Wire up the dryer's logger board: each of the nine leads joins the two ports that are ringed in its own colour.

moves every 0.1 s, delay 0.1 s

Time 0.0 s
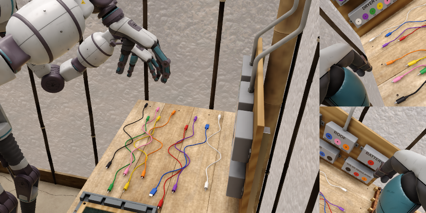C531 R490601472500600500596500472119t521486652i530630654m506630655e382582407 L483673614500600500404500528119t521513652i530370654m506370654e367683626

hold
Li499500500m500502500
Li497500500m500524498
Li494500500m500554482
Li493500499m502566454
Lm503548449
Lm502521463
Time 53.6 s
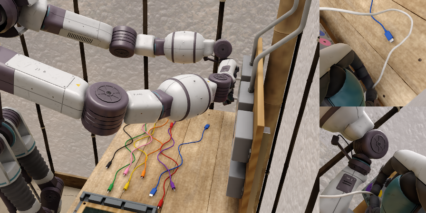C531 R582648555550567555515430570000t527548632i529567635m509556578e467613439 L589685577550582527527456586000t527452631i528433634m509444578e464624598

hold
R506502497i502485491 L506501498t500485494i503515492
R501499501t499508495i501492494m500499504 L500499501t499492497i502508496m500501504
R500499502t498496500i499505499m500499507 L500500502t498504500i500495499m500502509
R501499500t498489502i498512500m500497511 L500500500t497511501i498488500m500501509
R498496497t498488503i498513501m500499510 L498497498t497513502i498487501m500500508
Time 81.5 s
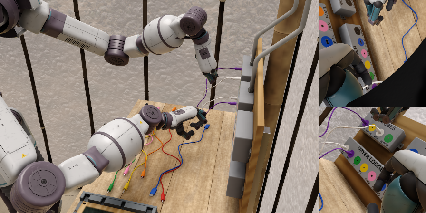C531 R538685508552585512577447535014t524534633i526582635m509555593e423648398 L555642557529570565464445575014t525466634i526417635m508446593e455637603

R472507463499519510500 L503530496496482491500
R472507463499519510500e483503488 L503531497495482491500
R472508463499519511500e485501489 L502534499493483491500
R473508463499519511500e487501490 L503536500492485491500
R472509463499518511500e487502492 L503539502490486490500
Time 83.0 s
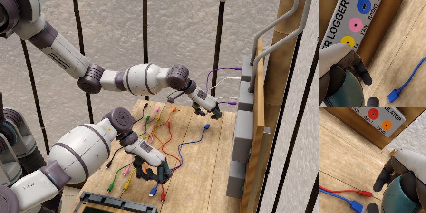C531 R496701456501599485590493457014t524534633i526582635m509555593e401651384 L560699560526590535413506549014t525466634i526417635m508446593e422671600

hold
hold
hold
hold
hold
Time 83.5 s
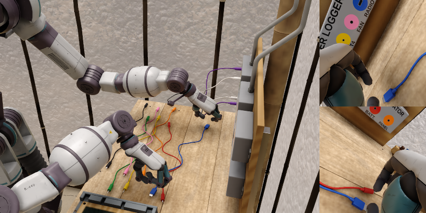C531 R496702456500599485590494457014t524534633i526582635m509555593e401652385 L560701560527590535413506549014t525466634i526417635m508446593e421672600

hold
R501502500 L500501500
L500502500
hold
R500500500
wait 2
R499502500500505498500 L500506499
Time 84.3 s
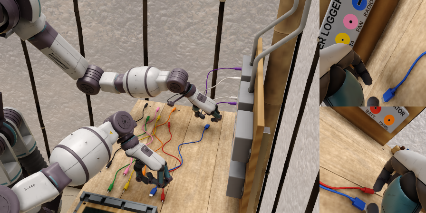C531 R497703456500599485590494457014t524534633i526582635m509555593e401652385 L560701560527590535413506549014t525466634i526417635m508446593e421672600

R499504500500510497500 L499513498
R497506500500515496500 L498520498500501499500
R498506499500518494500 L498521498
R497507500500519494500e501516518 L499518499
R497508500500520494500 L499515499
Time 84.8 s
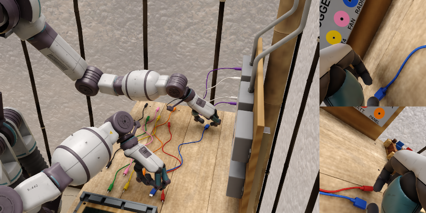C531 R496705455503599485578488438014t524534633i526582635m509555593e400659392 L560709559527590535414507550014t525466634i526417635m508446593e419674599

R498507499500520494500 L500511500
R497508500500520494500 L500508499
R497508500500519494500 L500505500
R498508500500519496500
R501509500500515502500 Lt501500501
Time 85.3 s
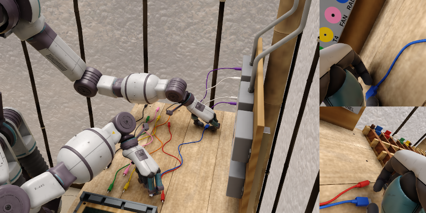C531 R494709455508598484551482416014t524534633i526582635m509555593e400667402 L560712559528589535414507550013t523466633i526417635m508446593e419674599

R503511500502509509500e495523534
R504511500502501512500e493520529 Li500501500
R502511501502495512500e496510515
R505505501501487507500 Lt502501502
R505503502500482503500
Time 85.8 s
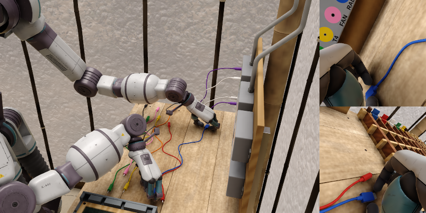C531 R494714455493599487548492413014t524534633i526582635m509555593e399673411 L560712559528590535414507550013t523465632i526417635m508446593e419674599

R504503503500480501500
R503503504500479500500
R503503504500479500500t500499501 Lt503501502
R503503505500479499500e494487475
R503504505500479499500t500498502
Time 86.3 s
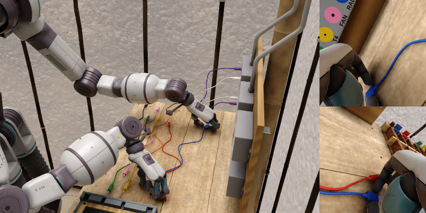C531 R496714457496599484575493434012t524536632i526582635m509555593e397668401 L560712559528590535414507550013t523465633i526418635m508446593e419674599

R503504505501480500500t500497502 Lt503502502
R503504503501483500500t501496503
R502504503500487500500t501495503i500500501
R501504502500492500500 Lt504502503
Rt501495503
